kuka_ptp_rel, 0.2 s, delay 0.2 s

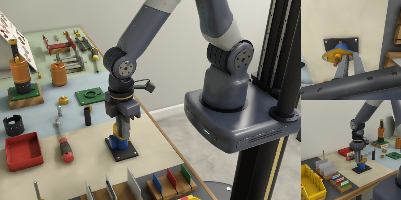R joints -5 33 106 0 41 171, 430 32 943, -1 0 -100, -25 97 0, 15. Torso joints 563. Base. Camera 667 758 1519, -35 -78 -52, -91 40 0

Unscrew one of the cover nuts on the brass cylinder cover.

PTP_REL {A1 -0.02, A2 -0.02, A3 -0.02, A4 -0.01, A5 0.06, A6 -5.45}
GRIP(0.0)
